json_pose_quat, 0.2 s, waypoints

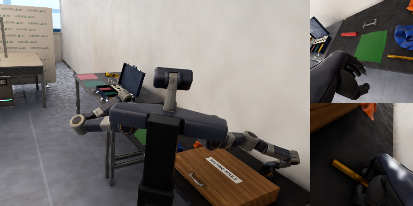R 408 -624 848, 0 0 -100, 73 69 0, 13, tips 17 27 106, 17 67 108, 6 43 74, -10 40 66, -21 39 60. L 367 270 1098, 0 0 -100, -99 13 0, 25, tips 15 -27 124, 21 -66 125, 4 -67 125, -13 -67 121, -28 -69 109. Base. Camera -1069 -135 1799, 92 18 -35, 22 -97 8
{"right": {"position": [0.408, -0.624, 0.848], "rotation": [0.002, 0.396, 0.918, 0.000], "gripper": 0.013, "thumb": [0.017, 0.027, 0.106], "index": [0.017, 0.067, 0.108], "middle": [0.006, 0.043, 0.074], "ring": [-0.010, 0.040, 0.066], "little": [-0.021, 0.039, 0.060]}, "left": {"position": [0.367, 0.270, 1.098], "rotation": [0.002, -0.658, 0.753, 0.001], "gripper": 0.025, "thumb": [0.015, -0.027, 0.124], "index": [0.021, -0.066, 0.125], "middle": [0.004, -0.067, 0.125], "ring": [-0.013, -0.067, 0.121], "little": [-0.028, -0.069, 0.109]}, "base": [0.000, 0.000, 0.000]}

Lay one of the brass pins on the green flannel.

{"right": {"position": [0.407, -0.624, 0.846], "gripper": 0.014, "middle": [0.006, 0.043, 0.075], "ring": [-0.010, 0.040, 0.065]}, "left": {"rotation": [0.001, -0.658, 0.753, 0.000], "thumb": [0.014, -0.026, 0.124], "ring": [-0.012, -0.067, 0.121]}}
